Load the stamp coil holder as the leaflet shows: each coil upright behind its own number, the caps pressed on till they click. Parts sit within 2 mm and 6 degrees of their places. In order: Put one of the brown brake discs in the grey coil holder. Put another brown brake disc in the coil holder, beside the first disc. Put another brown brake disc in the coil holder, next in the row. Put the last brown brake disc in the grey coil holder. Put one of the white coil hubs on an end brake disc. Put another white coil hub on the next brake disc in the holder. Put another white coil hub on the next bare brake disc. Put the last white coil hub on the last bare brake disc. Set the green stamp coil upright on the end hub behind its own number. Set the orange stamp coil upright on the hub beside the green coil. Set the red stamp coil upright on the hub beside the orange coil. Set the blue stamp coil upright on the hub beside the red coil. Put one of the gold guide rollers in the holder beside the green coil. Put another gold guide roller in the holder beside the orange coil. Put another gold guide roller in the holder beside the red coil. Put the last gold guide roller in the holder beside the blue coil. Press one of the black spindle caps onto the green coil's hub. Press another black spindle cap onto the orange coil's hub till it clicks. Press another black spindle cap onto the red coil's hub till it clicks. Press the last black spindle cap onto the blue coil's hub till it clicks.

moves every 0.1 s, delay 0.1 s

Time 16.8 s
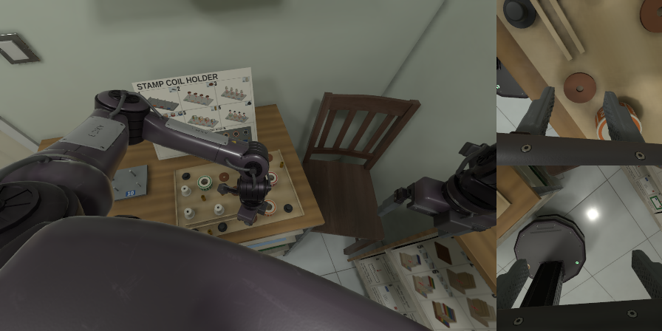C558 R586613284500600500593500462110e618513224 L502676309500600500538500592051e436580326 E522558

L500512499
hold
L499501500
hold
L499500500501500500460
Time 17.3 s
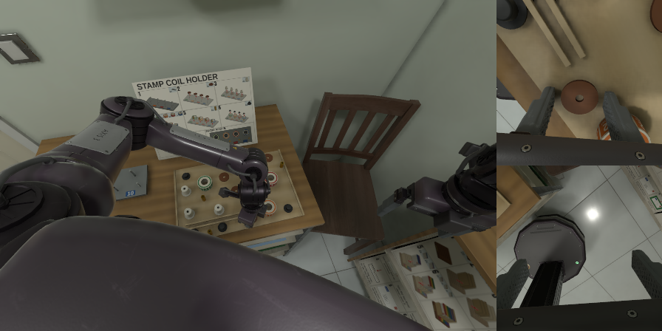C558 R586613284500600500593500462110e618513224 L503681309500600500538500592051e437582325 E522558

L500500499501500500460
L500499499500500500460
hold
hold
L499500499500500500461
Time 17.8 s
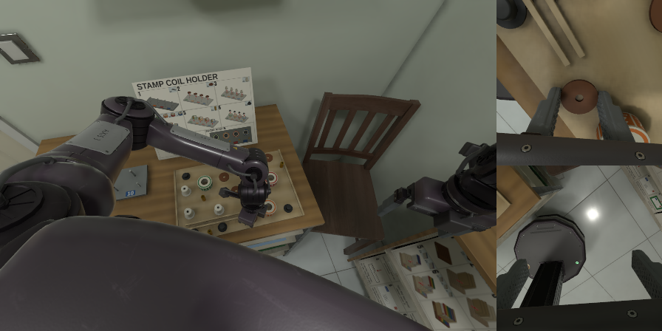C558 R586613284500600500593500462110e618513224 L503681309500600500538500592038e437582325 E522558

hold
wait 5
L499487499
L498474499
L494465501500502500500e493480507
L486462502500504500500e489469509
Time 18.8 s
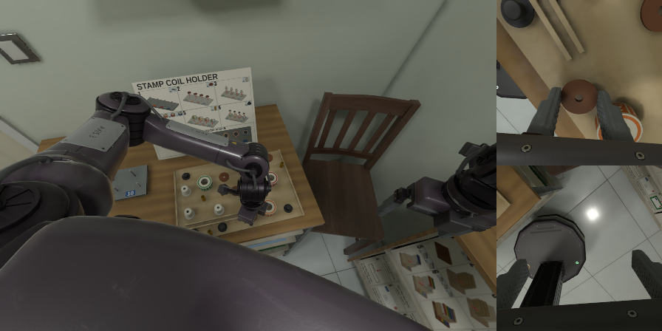C558 R586613284500600500593500462110e618513224 L502674308500600500538500592038e436580326 E522558

L472468504500505500500e475469504
L459479505500506500500
L450489507499507500500
L447496508499508500500
L446499508500508500500
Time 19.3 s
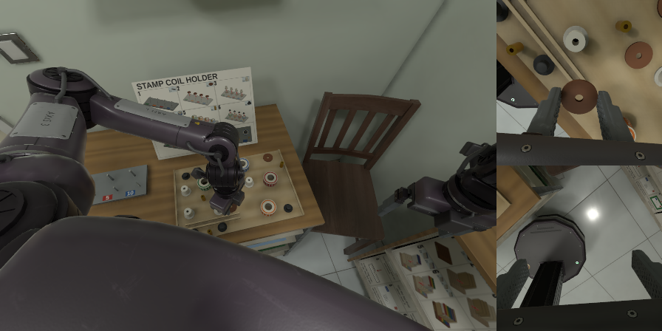C558 R586613284500600500593500462110e618513224 L483661312500600500549500587038e418566325 E522558

L447500508501508500500
L447500507500509501500
L446500507500509501500
L447499508500509500500
L447499508500509500500
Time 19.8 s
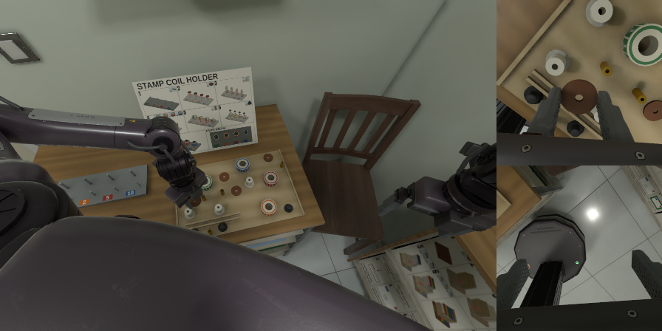C558 R586613284500600500593500462110e618513224 L454661317500600500562500578038e391559305 E522558

L447500508500509500500
L447500508501509500500
L447499508501509500500
L447499508500510500500
L448499508500510500500
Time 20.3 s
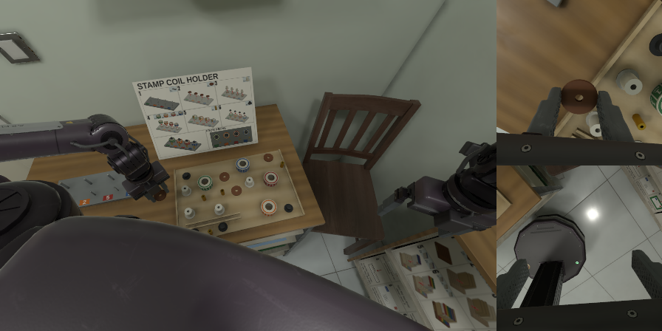C558 R586613285500600500593500462110e618513224 L425661322500600500575500566038e379551282 E522558

L448500508500509501500e494494478
L448500508500509501500e496497482
L447499508500509500500
L447499507501509500500
L448499507501509501500
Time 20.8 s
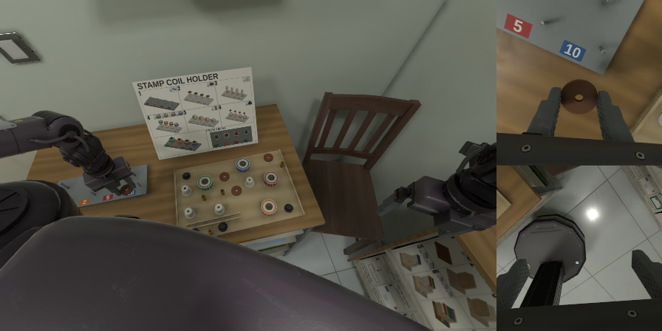C558 R586613285500600500593500462110e618513224 L395661327500600500585500552038e376547271 E522558

L448499507500509501500
L448499508500509500500
L448499508500509500500
L448499508500508501500e501506511
L448499507501508501500
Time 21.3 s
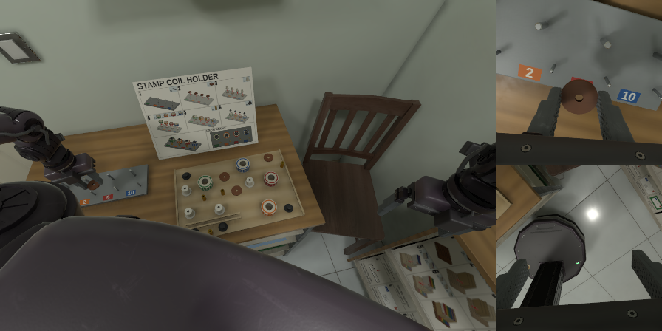C558 R586613285500600500593500462110e619513224 L366662331500600500593500537038e376546272 E522558

L448499508501508500500
L448500507500507500500
L451501507500506501500
L459505506500505501500
L469509504500503501500
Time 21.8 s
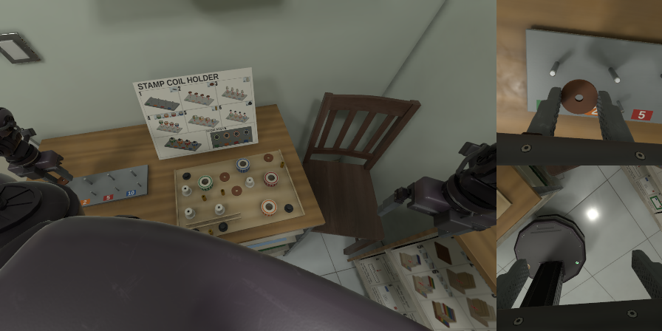C558 R586613285500600500593500463110e619513224 L339663336501600500597499524038e380552284 E522558

L483511501
L494511499501501501500
L499506498
hold
hold
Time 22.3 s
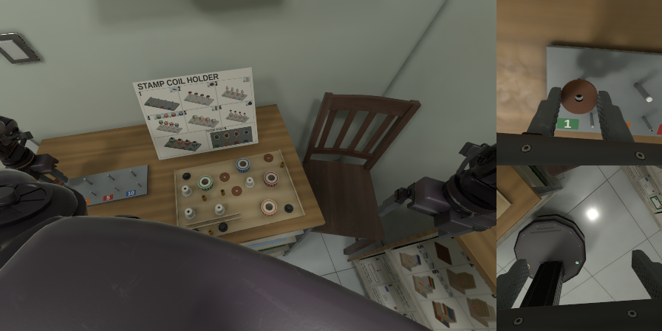C558 R586613284500600500593500462110e619513224 L332668337500600500598500521038e383558292 E522558

hold
hold
hold
hold
hold
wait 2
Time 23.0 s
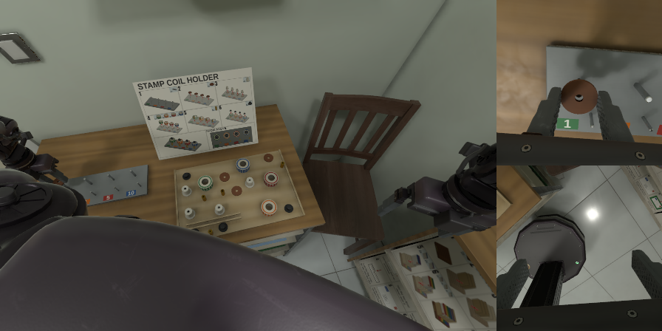C558 R586613284500600500593500462110e619513224 L332668337500600500598500522038e383558292 E522558

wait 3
L501498498
L501500498
L500502498
L500504498
L501504499
L501504499
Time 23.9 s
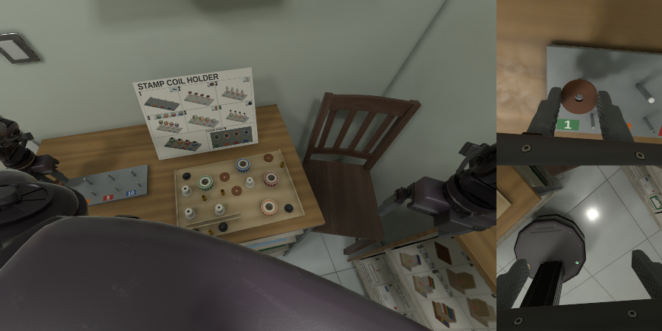C558 R586613284500600500593500462110e619513224 L332669336500600500598500522038e384559293 E522558

L500504498
L501504499500500500500
L501504499
L501504499
L501504498
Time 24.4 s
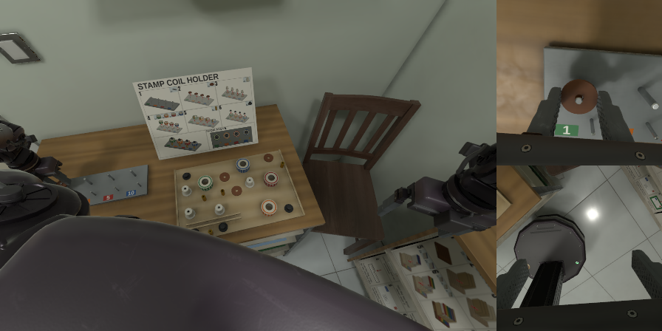C558 R586613284500600500593500462110e619513224 L332672337500600500598500522038e385561294 E522558

L501504498
L500504499
L500504499
L501504499
L501504499
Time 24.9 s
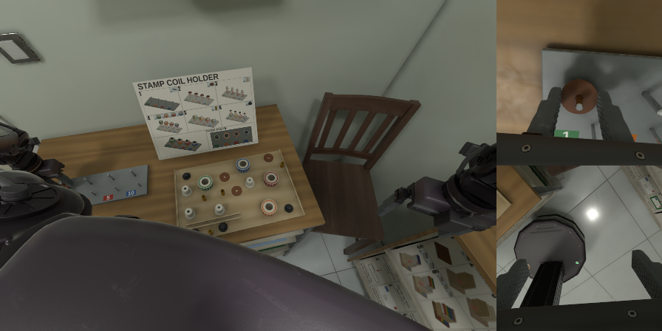C558 R586613284500600500593500462110e619513224 L332675336500600500598500522038e386563295 E522558

L501504498
L501504498
L500504499
L500504499
L501504499
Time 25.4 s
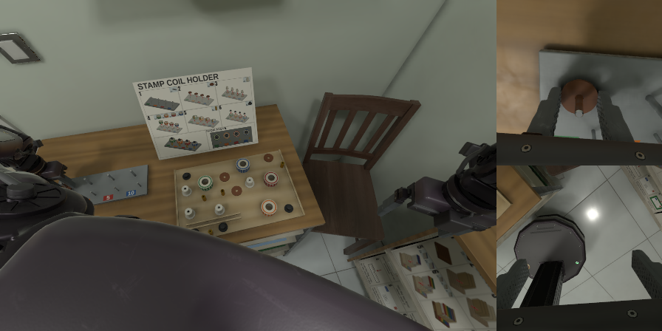C558 R586613284500600500593500462110e619513224 L332678336500600500598500522038e387565296 E522558

L501503499500500500513
hold
hold
hold
hold
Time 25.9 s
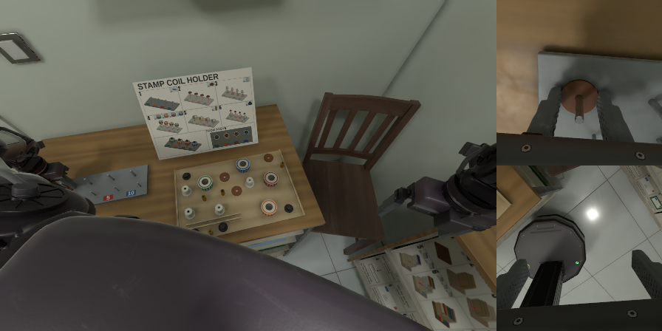C558 R586613284500600500593500462110e619513224 L332680336500600500598500522042e387567296 E522558

hold
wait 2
L501486499
L501474499
L502467499
L507467499
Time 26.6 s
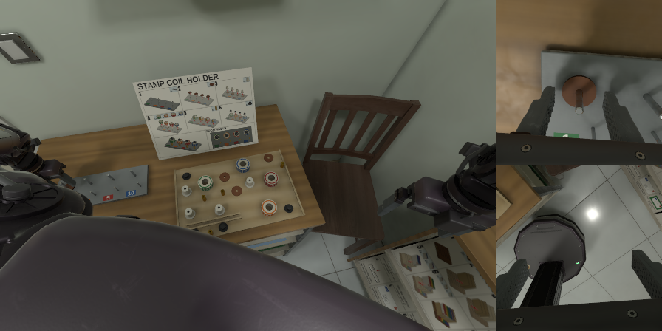C558 R586613284500600500593500462110e619513224 L332674337500600500598500522051e385562294 E522558

L520473499500501500500
L535482501
L547489503500502500500
L552495504500503499500
L554498504500503499500
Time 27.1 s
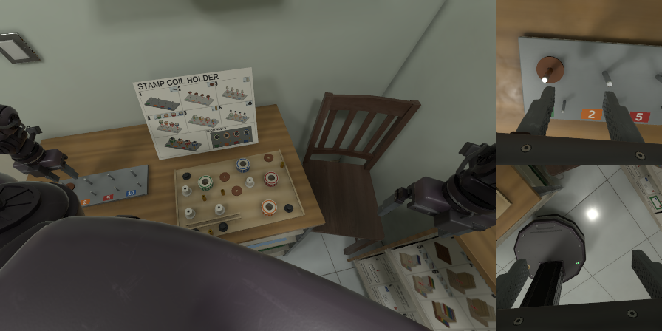C558 R586613284500600500593500462110e619513224 L346662338500600500598500520051e379551283 E522558

L555499503499502500500e497500493
L554499504500502500500e498503496
L554499504500503499500
L554499503500503499500
L554500503500503500500
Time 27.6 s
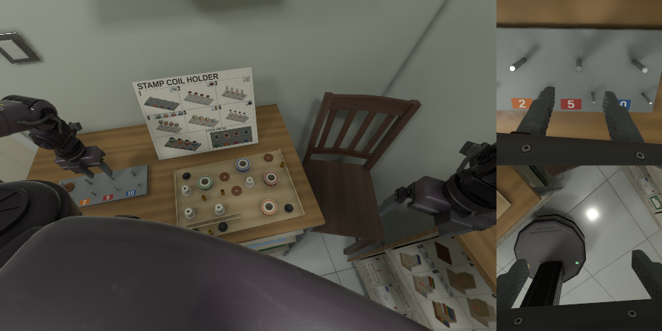C558 R586613285500600500593500462110e619513224 L375662341500600500599500515051e378550279 E522558

L554499504500503500500
L555499504500503500500
L554499503500503500500
L554499503500503499500
L554499504500503499500
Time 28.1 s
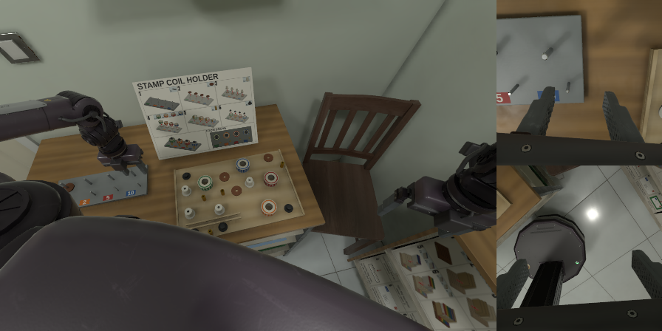C558 R586613284500600500593500462110e618513224 L405662343500600500600500509051e380552286 E522558

L554500503500503500500
L554499503500503500500
L554499503500503500500
L554499504500503500500e524507534
L554499504500502500500
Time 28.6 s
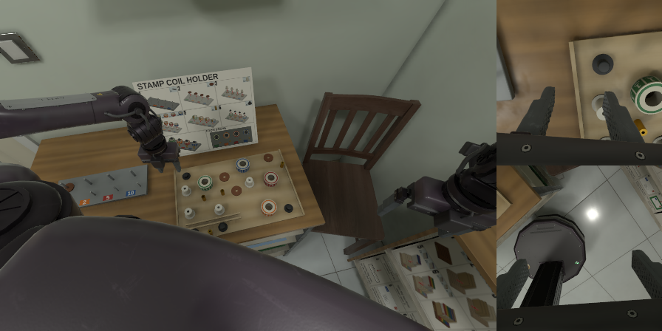C558 R586613284500600500593500462110e618513224 L434662346500600500600500503051e388557300 E522558

L554498504500502500500
L553500502500503500500
L552502504
L550506503500502500500
L540514502500502500500
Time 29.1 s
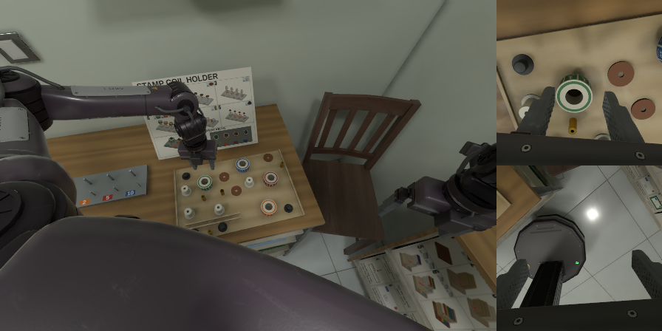C558 R586613284500600500593500462110e618513224 L463662348500600500600500499051e404562317 E522558

L527520501
L513519500
L503514499
L499507499
hold
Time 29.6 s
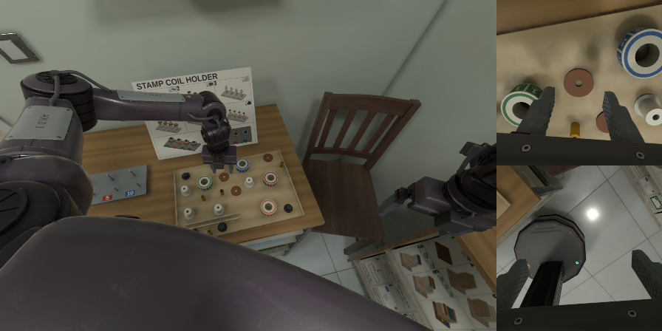C558 R586613284500600500593500462110e618513223 L476671349500600500600500497051e416568323 E522558

L499500500
hold
hold
hold
hold
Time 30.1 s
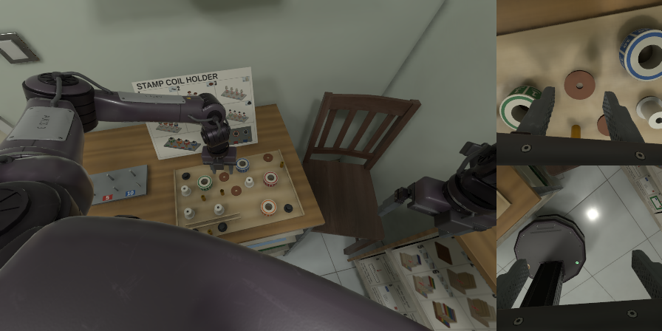C558 R586613284500600500593500462110e618513224 L476672349500600500600500497051e416568323 E522558

hold
hold
L499499499
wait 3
L500509499
L500518498
L501521498
L501518499
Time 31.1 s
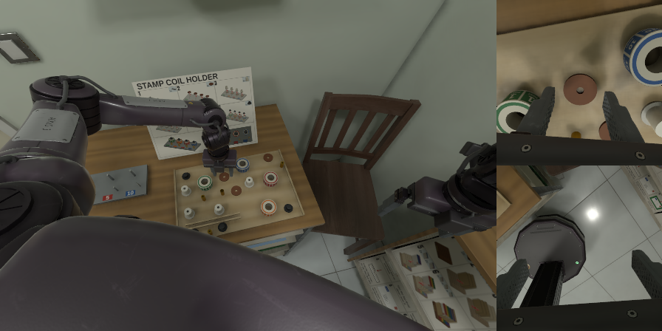C558 R586613284500600500593500462110e618513224 L476677349500600500600500497051e417570323 E522558

L500510499
hold
hold
L499499499500501500460
L500499499500501500460
L500499499500500500460
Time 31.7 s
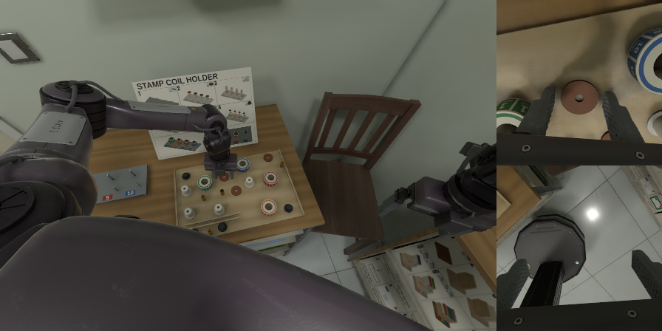C558 R586613284500600500593500462110e618513224 L476681349500600500600500496051e419572323 E522558

hold
L499499499501500500460
L499499499501500500463
hold
hold
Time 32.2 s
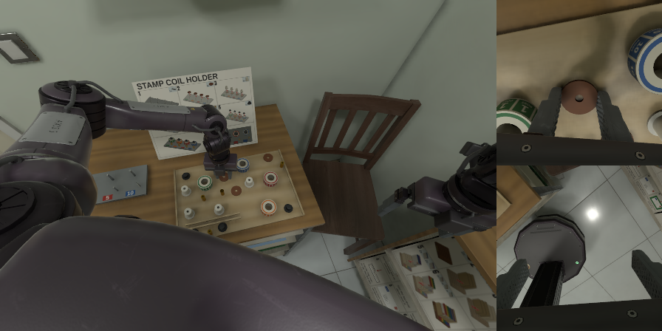C558 R586613284500600500593500462110e618513224 L476681349500600500600500497037e418572323 E522558

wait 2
L500487499
L499474499
L494465499500499500500e489482499
L487463498499498500500
L472469498499498500500
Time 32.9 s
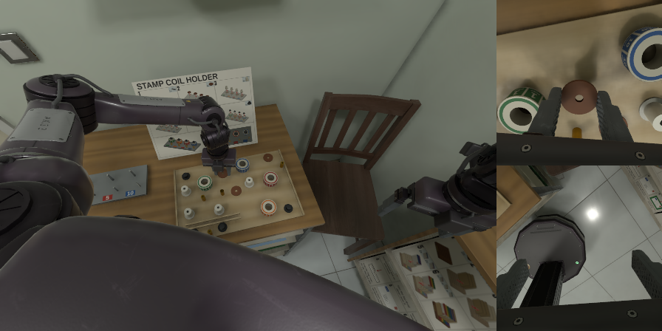C558 R586613284500600500593500462110e618513224 L475672349500600501600500497037e415567323 E522558

L459479496500498500500
L450489496500497500500
L447496496500497500500
L446499496500497500500
L447499495500497500500
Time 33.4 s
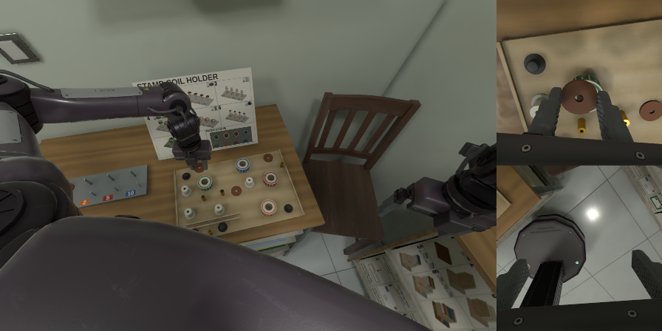C558 R586613284500600500593500462110e618513224 L453662348500600500600500502037e397560311 E522558

L447499495500496500500
L446499496500496500500
L446500496500497500500
L447500495500497501500
L447499496500496500500
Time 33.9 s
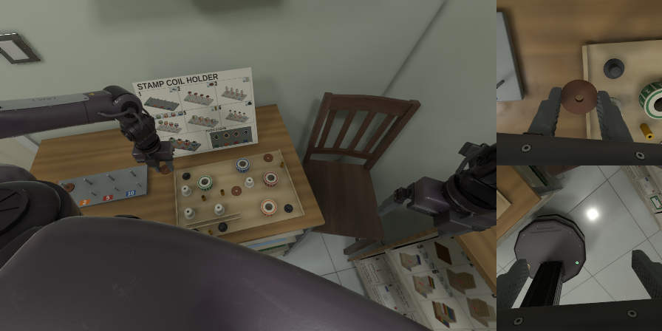C558 R586613284500600500593500462110e618513224 L424662346500600500600500508037e384555295 E522558

L447499496500496500500
L447499495500497500500
L447499495500497501500
L447499495500497501500e495498488
L447499496501497500500e497499491
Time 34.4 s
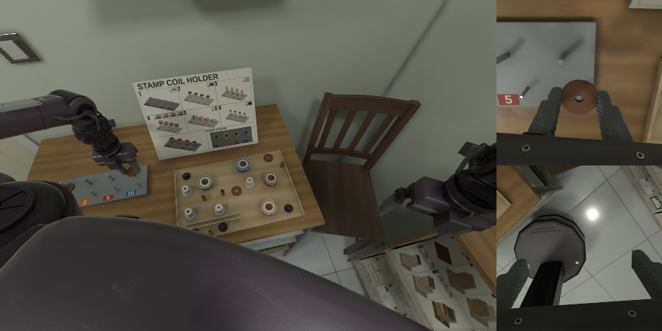C558 R586613284500600500593500462110e619513224 L394662344500600500599500515037e379551284 E522558

L447499495501497500500e498500495
L448498496500497500500e500501500
L448500496500497501500
L450502495500497501500
L460506496
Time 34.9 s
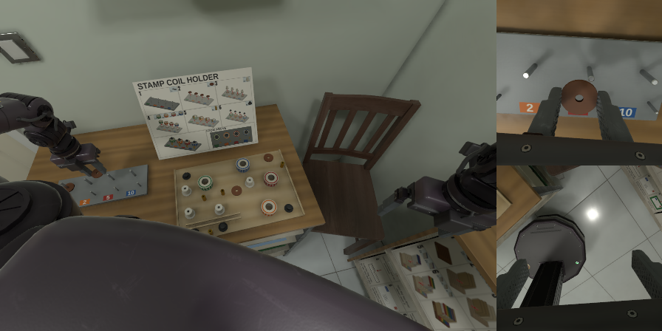C558 R586613285500600500593500463110e619513224 L365662342500600500598500520037e379551282 E522558

L471510497
L484512498500499501500
L495511498
L501507499501500500500
hold
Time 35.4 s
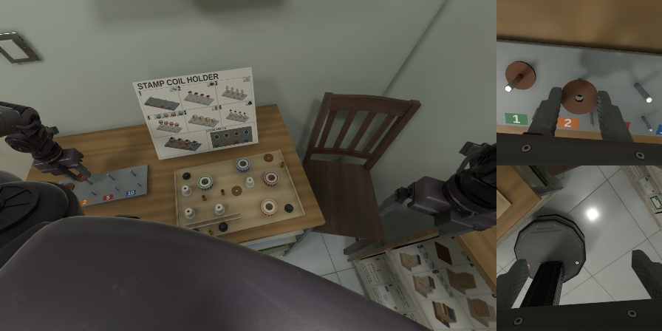C558 R586613284500600500593500462110e619513224 L351668341500600499597500523037e381553287 E522558

hold
hold
hold
hold
hold
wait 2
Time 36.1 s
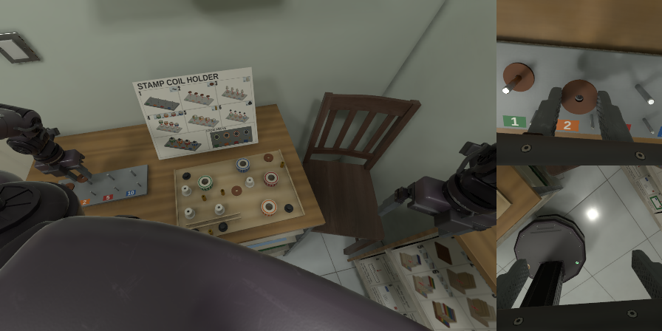C558 R586613284500600500593500462110e619513224 L351669341500600500597500522037e381553287 E522558

L501498498
hold
L501499499
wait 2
L501499498
L501501498
L501503498
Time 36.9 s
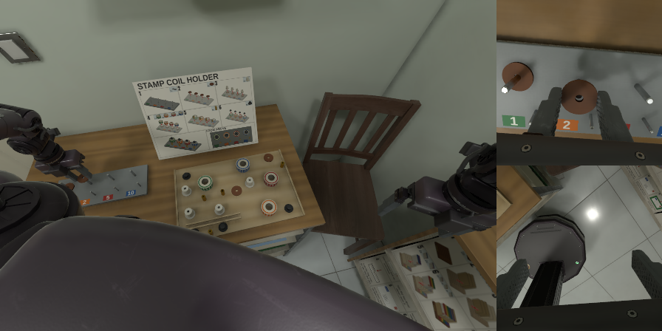C558 R586613284500600500593500462110e619513224 L352669341500600500597500522037e381553287 E522558

L501504499
L500505499
L501505499
L501504499
L501504499
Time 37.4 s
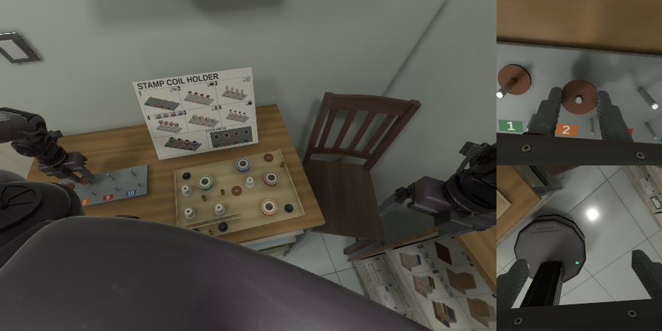C558 R586613284500600500593500462110e619513224 L352672341500600500597500522037e381554289 E522558

L501505499
L501505499
L501504499
L500504499
L501504499
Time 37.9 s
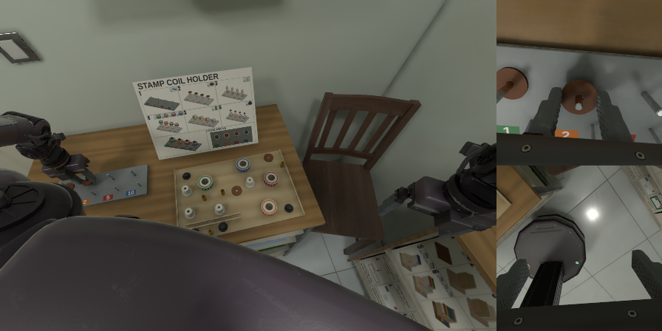C558 R586613284500600500593500462110e619513224 L352675341500600500597500522037e382556290 E522558

L501504498
L501505499
L501505499
L501505499
L501504499
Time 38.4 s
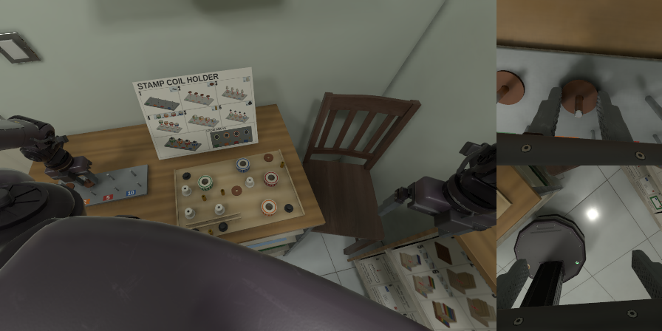C558 R586613284500600500593500462110e619513224 L352678341500600500597500522037e383557292 E522558

L501504499500500500515
hold
hold
hold
hold
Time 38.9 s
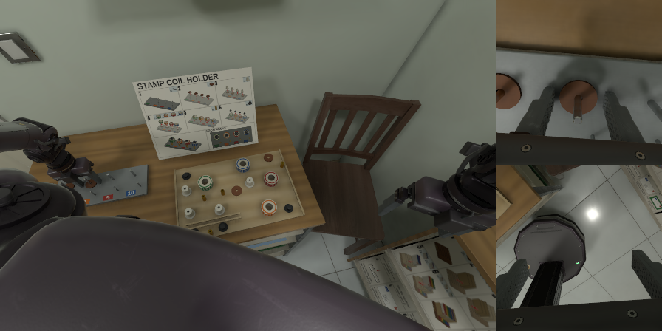C558 R586613284500600500593500462110e619513224 L352680341500600500597500522052e384558293 E522558

L500499498
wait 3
L500487499
L501474499
L502467499
L506466499
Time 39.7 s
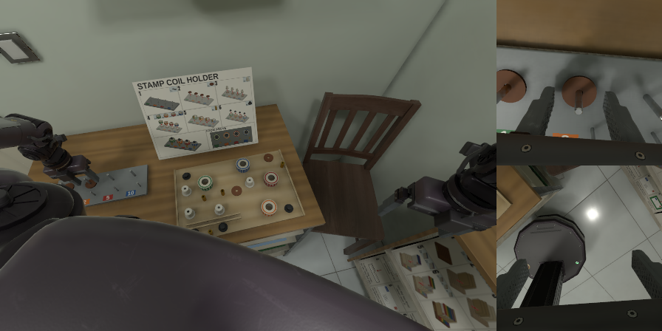C558 R586613284500600500593500462110e619513224 L352675341500600500597500522052e382556290 E522558

L517473501
L531482505
L543490507
L549495508
L551498508
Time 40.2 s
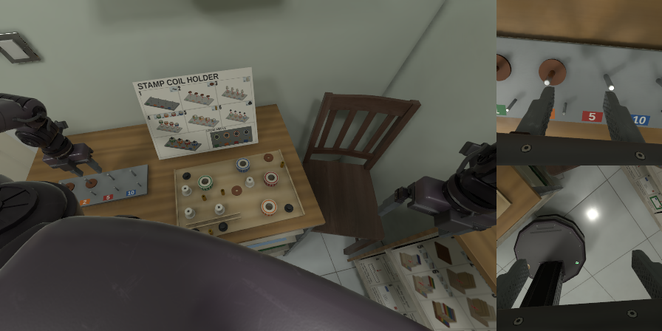C558 R586613285500600500593500462110e619513224 L364662343500600500597500522052e379550283 E522558

L552499508
L551499508
L551499509
L552499508
L552499508
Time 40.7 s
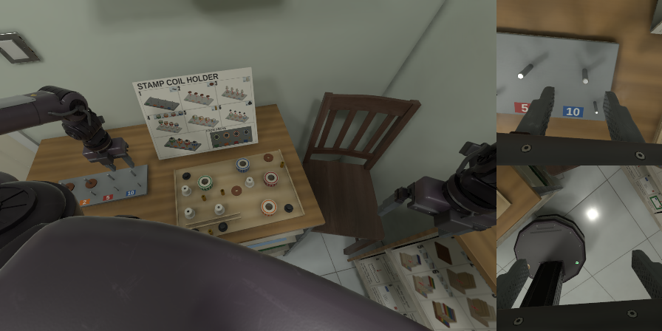C558 R586613284500600500593500462110e619513224 L392662348500600500597500522052e380552287 E522558

L551499508
L551499509e513507525
L552499508e516505528
L552499508
L551499508
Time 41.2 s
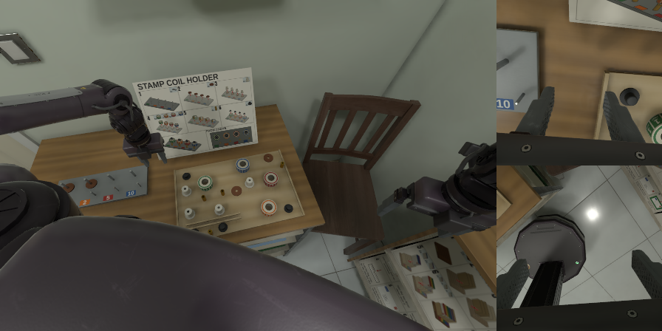C558 R586613284500600500593500462110e618513224 L420662354500600500597500522052e387556299 E522558

L551499508
L551499508
L551499507
L551499508
L551499508
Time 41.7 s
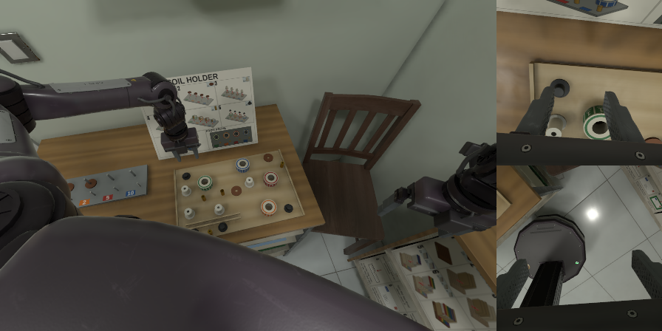C558 R586613284500600500593500462110e618513224 L448662359500600500597500522052e399560313 E522558

L551499508
L551499508
L551499508e545504522
L551499508
L551498508
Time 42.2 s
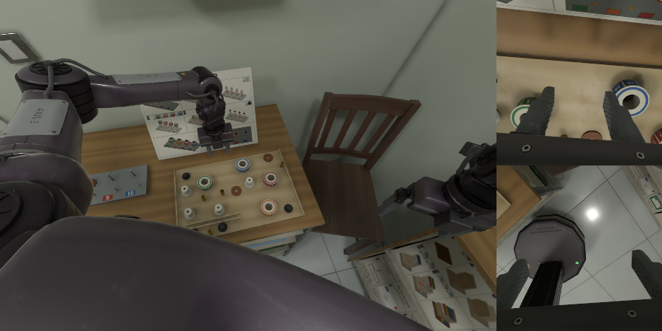C558 R586613284500600500593500462110e618513224 L476662364500600500597500522052e420564326 E522558

L550499508
L550499508
L550500508
L549503508
L546507507
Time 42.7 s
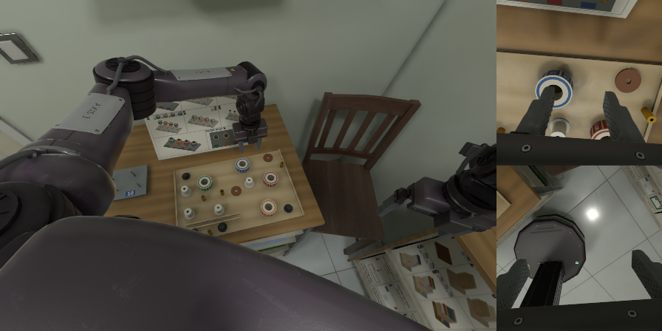C558 R586613284500600500593500462110e618513224 L504662369500600500597500522052e446566331 E522558

L535514505
L523519503
L510518502
L501513500
L497507500
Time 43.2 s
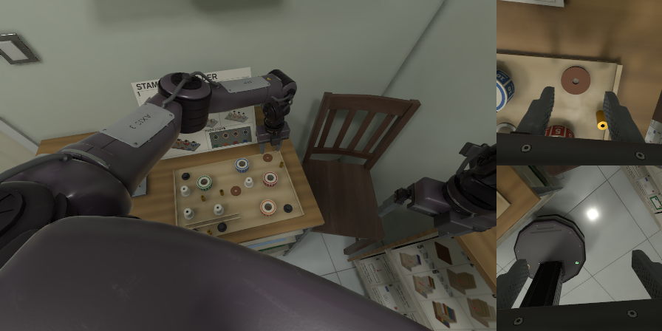C558 R585613284500600500593500462110e617513223 L521670372500600499597501522052e469571327 E522558

hold
hold
hold
hold
hold
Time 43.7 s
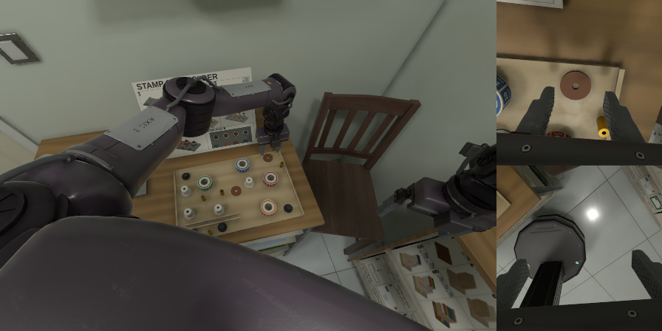C558 R586613284500600500593500462110e618513223 L521672372500600500597500522052e470573327 E522558

hold
hold
L498499498
L497499498
L496499498
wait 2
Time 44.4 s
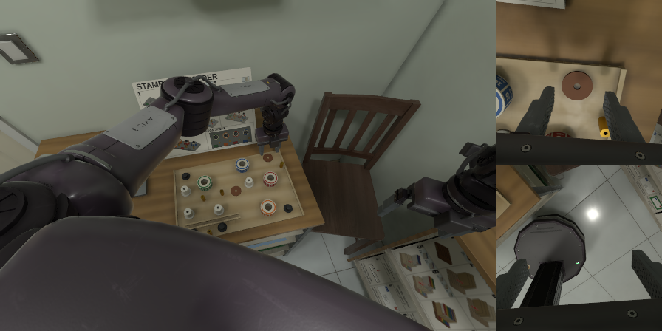C558 R586613284500600500593500462110e618513224 L520672372500600500597500522052e469572327 E522558

L499500498
L498506497
L497511497
L498513497
L498513497
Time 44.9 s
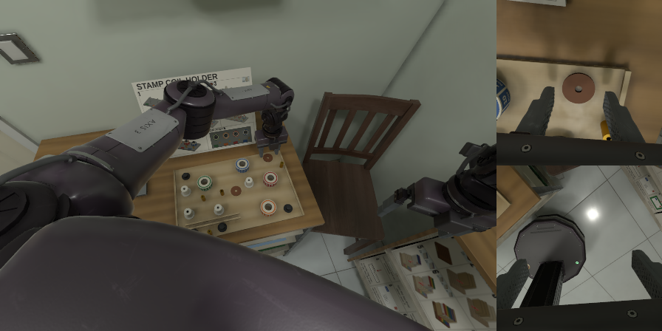C558 R586613284500600500593500462110e618513224 L520676372500600500597500522052e470574326 E522558

L498513497
L498510498
L498505498
hold
hold
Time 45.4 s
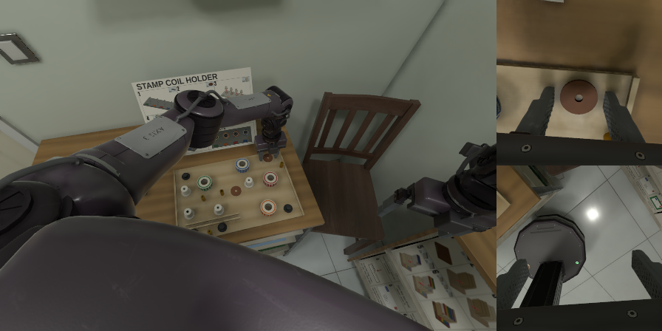C558 R586613284500600500593500462110e617513224 L520681371500600500597500522052e474578324 E522558

L497498499500500500460
L498498499500500500460
L498499498500500500460
hold
hold
L498498498500500500462
